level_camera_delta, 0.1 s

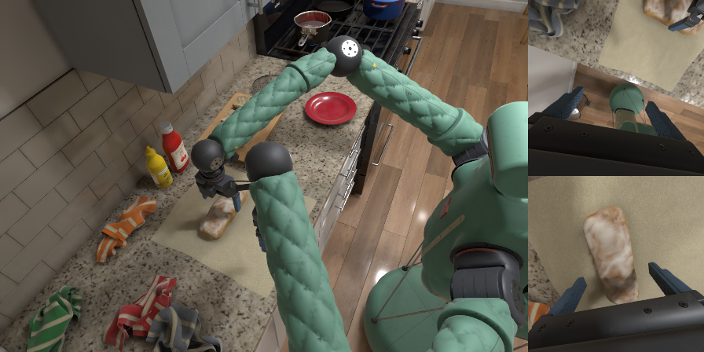R -205 857 626, 0 100 0, 88 0 -47, 110. L -31 671 414, 0 100 0, 34 0 94, 110. Base. Camera 1366, -6 76 64, 100 8 0

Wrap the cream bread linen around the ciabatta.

R499500502500499500500 L496501501 B500500500
